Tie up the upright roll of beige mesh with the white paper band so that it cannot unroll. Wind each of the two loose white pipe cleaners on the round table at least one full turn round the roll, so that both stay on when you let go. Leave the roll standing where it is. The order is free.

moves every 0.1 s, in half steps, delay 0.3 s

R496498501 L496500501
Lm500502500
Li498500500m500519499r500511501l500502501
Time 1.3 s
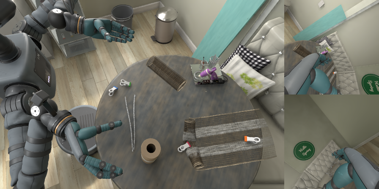C563 R483603265598518505506495400096t515488623i521606624m504606625r487607622l472604602e415635239 L480601358578502437444457429096t515512623i521394624m504394625r487393622l472396602e419604432

Li496500500m500544485r500542494l502524507
Li495500500m502556462r502564467l506554496
Lm502543456r503553448l507562468
Li498500500m502519468r502524454l504539454
Lm501505486r501504475l502513462
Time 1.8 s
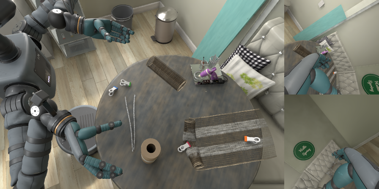C563 R483603265598518505506495400096t515488623i521606624m504606625r487607622l472604602e415635239 L480601358578502437444457429087t515512623i518395624m504426618r487421621l473409608e419604432

Lm500501494l500499484
Lm500500495r500500497l501500495
Lr500500498
Ri501500500r500489501l500498501 Ll500500498
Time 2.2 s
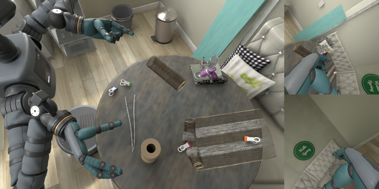C563 R483603265598518505506495400096t515488623i521606624m504606625r487607622l472604602e415635239 L480601358578502437444457429072t515512623i516395624m506457579r490460569l478461563e419604432

Ri502500500m501500500r500458494l502476507
Rm502500500r502436467l506446496 Ll500500499
Rm502500500r503448447l507438468
Ri501500500r502476454l504461454
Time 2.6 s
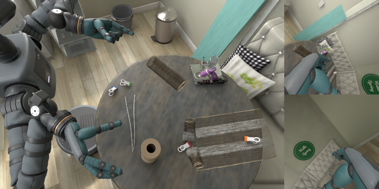C563 R483603265598518505506495400096t515488623i522605624m504606625r487600622l472603603e415635239 L480601358578502437444457429072t515512623i516395624m506456574r490460566l479461560e419604432

Rr501496475l502487462
Rr500500493l500501483
hold
R498494501r500500498 L498494501
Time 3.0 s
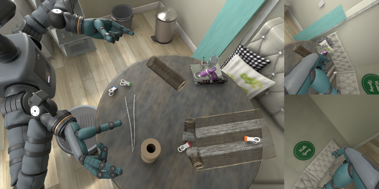C563 R483603265598518505506495400096t515488623i523605624m506606625r490540571l478538570e415635239 L480601358578502437444457429072t515512623i516395624m506456574r490460566l478461560e419604432

R496484501l501500499e500484500 L498482501e502486499
R496468501e500470500 L496468501e500470500
R496456501e500456500 L495458504e500462500
R497450503e499448498 L497452503e500458500
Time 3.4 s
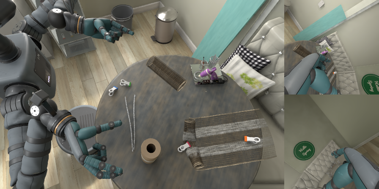C563 R483602265598518505506495400096t515488623i524605624m506606625r490540567l478539561e415634238 L481600358578502437444457429072t515512623i516395624m506456574r490460566l478461560e419604431

R497452503e500450500 L499452503e501458497
R498458501e500460500 L498458501e502460499
R498458501e500460500 L496460501e502460499
R496458501e500458500 L496458501e502460499
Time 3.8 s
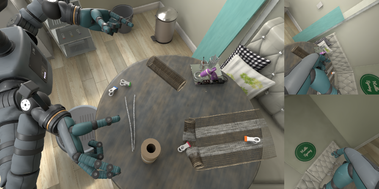C563 R483592265598518505506495400096t515488623i524605624m506606625r490540566l479539560e414625238 L480590358578502437444457429072t515512623i516395624m506456574r490460566l478461560e419596432

R494458502e500460500 L496458501e502460499
R496456501e500458500 L496458501e500458500
R496458501e500458500 L496460501e500460500
R496466501e500468500 L497466503e503466501
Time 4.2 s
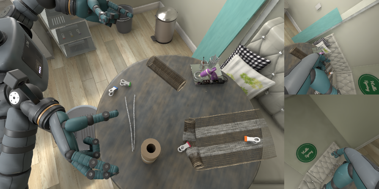C563 R483583265598518505506495400096t515488623i524605624m506606625r490540566l479539560e414616238 L481580358578502437444457429072t515512623i516395624m506456574r490460566l478461560e419586431

R497480503e501484502 L497480503e503476501
L496494501
hold
hold
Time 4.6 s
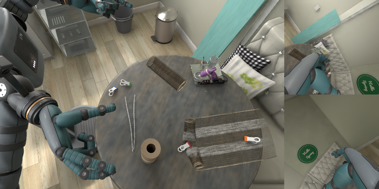C563 R483575265598518505506495400096t515488623i524605624m506606625r490540566l479539560e414607238 L480572358578502437444457429072t515512623i516395624m506456574r490460566l478461560e419577431

hold
hold
hold
L498504501499502503500
L500514496495504509500
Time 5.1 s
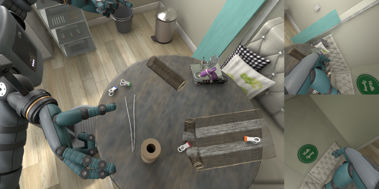C563 R483575265598518505506495400096t515488623i524605624m506606625r490540566l479539560e415607239 L480572358578502437444457429072t515512623i516395624m506456574r490460566l478461560e419576432

L501526491490506513500
L500538485486508519500e507516501
L499550481481512527500e505518502
L497556475477514533500e506522504
R496498501 L493562473470514538500e507530506
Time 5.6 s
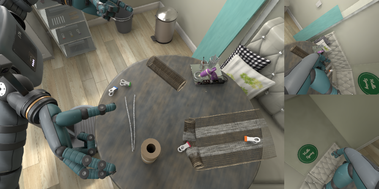C563 R483575265598518505506495400096t515488623i524605624m506606625r490540566l479539560e415607239 L481575357576503435444453432072t515512623i516395624m506456574r490460566l478461560e420578432

L487568467464516545500e509540505
L481568462459516549500e508540503
L477564458452514553500e506540504
L471556455446512558500e506550504
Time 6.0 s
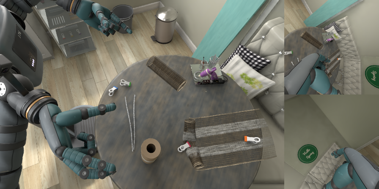C563 R483575265598518505506495400096t515488623i524605624m506606625r490540566l479539560e415607239 L481589350567508427454428449072t515512623i516395624m506456574r490460566l478461560e421583433

L470546456439508563500e504556505
L473534459432504568500e500556506
L480522465427498570500e496558506
L490512474424492573500e494560502
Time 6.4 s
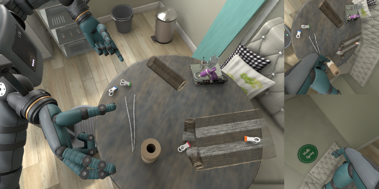C563 R483575265598518505506495400096t515488623i524605624m506606625r490540566l479539560e415607239 L476603340556505417486402485072t515512623i516395624m506456574r490460566l478461560e423592434

L504504483422486579500e492564501
L523500497419478582500e487566501
L541506516419470584500e483566500
L559520535421464588500e478566500
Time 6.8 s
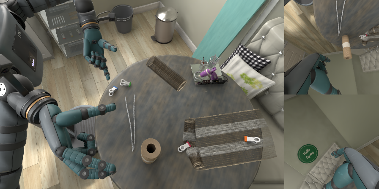C563 R483575265598518505506495400096t515488623i524605624m506606625r490540566l479539560e415607239 L472608332559490420538416539072t515512623i516395624m506456574r490460566l478461560e422605435

L572542551422458589500e475568497
L576570567425450592500e471566497
L575602580430446595500
L562632591434442593500e465558494
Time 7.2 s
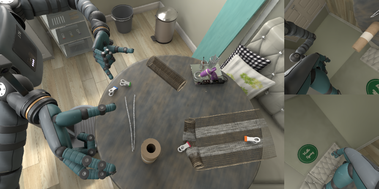C563 R483575265598518505506495400096t515488623i524605624m506606625r490540566l479539560e415607239 L482610336582494443556490582072t515512623i516395624m506456574r490460566l478461560e418619435

L542662595441438595500e460558492
L514686594448436596500e460554490
L489692582455436593500e468548485
L485656549466440578500e491538471
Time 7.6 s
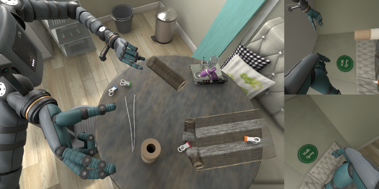C563 R483575265598518505506495400096t515488623i524605624m506606625r490540566l479539560e415607239 L499634354589536473499561579072t515512623i516395624m506456574r490460566l478461560e411632435

L497598508479450556500e519526451
L506556478488458539500e535518441
L505538468492462533500e538512440
L496532467495466532500
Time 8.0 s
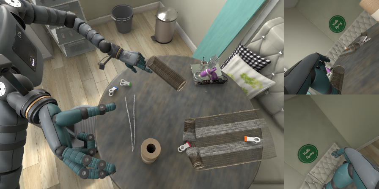C563 R483575265598518505506495400096t515488623i524605624m506606625r490540566l479539560e415607239 L499676371556582489426556538072t515512623i516395624m506456574r490460566l478461560e404643431

L486528471497470529500
L480524471498474527500
L476520471500476526500
L476516471499478524500e523494454
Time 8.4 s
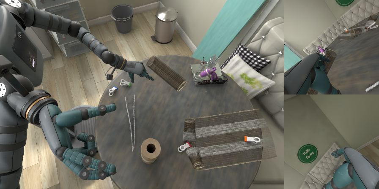C563 R483575265598518505506496400096t515488623i524605624m506606625r490540566l479539560e415607239 L499687365533594495406533509072t515512623i516395624m506456574r490460566l478461560e411646418

L475512475500482522500
L477508479500486517500
L478504483501488514500
L481502486503490512500
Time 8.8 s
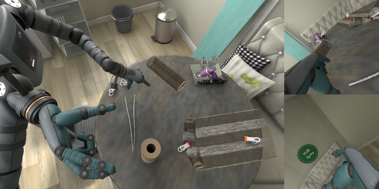C563 R483575265598518505506495400096t515488623i524605624m506606625r490540566l479539560e415606239 L493692359514599498401513490072t515512623i516395624m506456574r490460566l478461560e416647407

L486502491501494508500
L491500495
L496500500501498502500
hold
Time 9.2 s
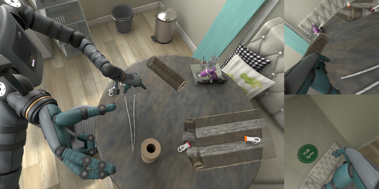C563 R483575265598518505506495400096t515488623i524605624m506606625r490540566l479539560e415606239 L489694355502600500402502481072t515512623i516395624m506456574r490460566l478461560e418647401

hold
hold
hold
L496498501
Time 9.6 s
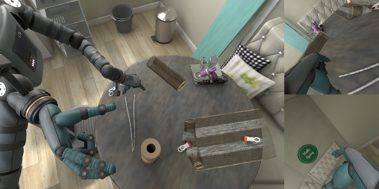C563 R483575265598518505506495400096t515488623i524605624m506606625r490540566l479539560e415606239 L488694354500600500402500479072t515512623i516395624m506456574r490460566l478461560e418647400

L494498502
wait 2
R512504508498494501500t500501500i500497501m500499500 L498498501t500499500i500501500
R527512515496488501500t500506501i500490501m500493500 Lt500494502i499506502
R540522520496482500500t500512501i500485501m500488500 Lt500489501i500511501
R550526528496476500500t500514501i500488500m500488500 Lt500486501i500515499
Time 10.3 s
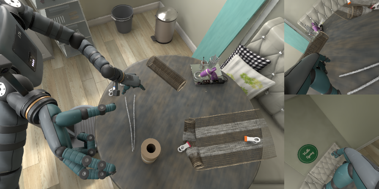C563 R483575265598518505506495400096t515488623i524605624m506606625r490540566l479539560e415606239 L487694354500600500402500479072t515512623i516395624m506456574r490460566l478461560e418647400

R552530533494474500500t500512500i500490500m500488500 Lt500488498i500512496
R548532535491476499500t500512500i500489500m500488500e494518500 Lt500491493i500510489
R545536536491476499500t500513500i500489500m500488500e494514502 Lt500490487i501511484
R542536539490474497500t500513500i500489500m500488500e494514502 Lt501490485i501511487
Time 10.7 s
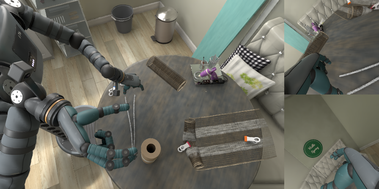C563 R492580270597519518519492402080t515499624i524591626m506596625r490540566l479539560e415611239 L487694354500600500402500479055t515502625i515407625m506456574r490460566l478461560e418647400

R539538543492474497500t500511500i500488500m500488500 Lt501490488i501510493
R533542545492474497500t500510500i500489500m500488500 Lt501488493i501510498
R527542547491476495500t500509500i500494500m500495500 Lt500490497i501511499
R524542549491476495500t500502500i500497500m500495500 Lt501489499i501505500
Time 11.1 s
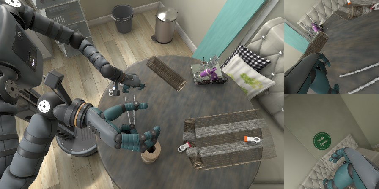C563 R503588278592520534537486408051t515514624i524579626m506581625r490540566l479539560e414615240 L487694354500600500402500479034t516488613i516422610m506456574r490460566l478461560e418647400

R520542550490476496500t500503500m500497500e505504502 Lt501492500i501505500
R514542552491476495500t500503499i500497499m500497499l500500499e506512504 Lt500503500i501502499
R508542553491476493500t501513497i499493498m500494498r500501498l500500498e506526510 Lt500497498i501510496m500500497r500499498l501500498
R504542554491476493500t500502500i500499500m500499500r500501500l500500499e506538515 Lt500502500i500501500m501500500r500499500l501500500
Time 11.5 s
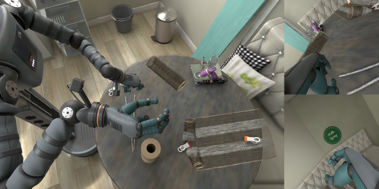C563 R510597289584520550553479418031t515524624i524569626m506571625r490540566l479539560e414617240 L487694354500600500402500479015t517475606i517433608m506456574r490460566l478461560e418647400

R501542556493476492500t500507498i500497499m500496499r500500498l500500499e507542519 Lt500498500m500500501
R496540555493476492500t499494502i501504501m500502501r500500501l500500501 Lt500499501i499498502m500500502r500500501l500500501
R492534550493480494500 Lt501493497i501507497m500500499r500500498l500500499
R490528540496484495500 Lt501499500i500499500m499500500r500501500l499500500
